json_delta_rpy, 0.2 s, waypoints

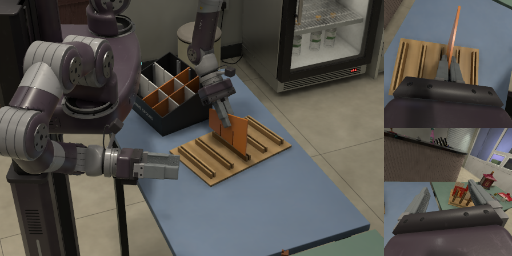R 257 -299 296, 100 -1 -7, 2 -91 41, 94. L 392 140 114, 39 -54 -74, -81 -58 0, 8. Base. Camera 336 -1413 1187, -3 82 -58, 100 3 0

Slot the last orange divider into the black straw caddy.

{"right": {"position": {"x": -0.2, "y": -0.1, "z": 0.0}}, "left": {"position": {"x": 0.6, "y": -0.5, "z": 48.4}, "rotation": {"roll": -0.2, "pitch": 0.0, "yaw": -0.2}, "grip": 0.00}, "base": {"forward": -0.2, "left": 0.1, "turn_left": 0.0}}
